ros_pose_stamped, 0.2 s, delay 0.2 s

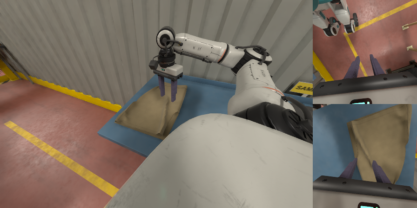R 343 -441 934, -7 -7 -99, 99 -12 -6, 60. L 357 299 958, 0 0 -100, 0 100 0, 40. Base. Head -52 41. Camera 122 -66 1259, 47 -59 -66, -78 -62 0
right_pose: {position: {x: 0.3428, y: -0.4405, z: 0.9336}, orientation: {x: 0.747, y: 0.662, z: -0.050, w: 0.004}}
right_gripper: {position: 0.0596}
left_pose: {position: {x: 0.3568, y: 0.2988, z: 0.9577}, orientation: {x: 0.000, y: -1.000, z: 0.001, w: 0.000}}
left_gripper: {position: 0.0400}
base: {forward: 0.0000, left: 0.0000, turn_left: 0.000}
head: {pan: -0.902, tilt: 0.721}

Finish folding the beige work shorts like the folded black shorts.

right_pose: {position: {x: 0.3683, y: -0.4958, z: 0.9195}, orientation: {x: 0.832, y: 0.554, z: -0.029, w: -0.005}}
left_pose: {position: {x: 0.3568, y: 0.2987, z: 0.9578}, orientation: {x: 0.000, y: -1.000, z: 0.001, w: 0.001}}
base: {forward: 0.0000, left: 0.0001, turn_left: 0.000}
head: {pan: -0.901, tilt: 0.721}
